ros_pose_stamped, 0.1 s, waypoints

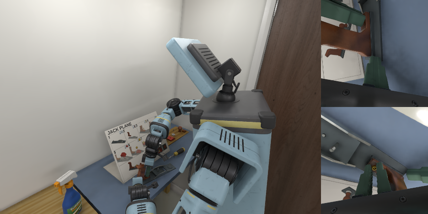R 360 -31 38, 7 11 -99, -32 95 8, 10. L 381 59 20, 45 -69 -57, -31 48 -82, 0. Base. Camera 20 701 760, 34 -87 -36, -92 -38 6
right_pose: {position: {x: 0.3604, y: -0.0315, z: 0.0376}, orientation: {x: -0.158, y: 0.985, z: 0.048, w: 0.046}}
right_gripper: {position: 0.0098}
left_pose: {position: {x: 0.3807, y: 0.0593, z: 0.0203}, orientation: {x: -0.252, y: 0.851, z: -0.442, w: 0.131}}
left_gripper: {position: 0.0000}
base: {forward: 0.0000, left: 0.0000, turn_left: 0.000}

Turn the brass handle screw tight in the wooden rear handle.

right_pose: {position: {x: 0.3604, y: -0.0316, z: 0.0374}, orientation: {x: 0.270, y: 0.961, z: 0.065, w: 0.021}}
right_gripper: {position: 0.0091}
left_pose: {position: {x: 0.3804, y: 0.0595, z: 0.0183}, orientation: {x: -0.258, y: 0.850, z: -0.443, w: 0.124}}
base: {forward: 0.0004, left: 0.0003, turn_left: 0.000}
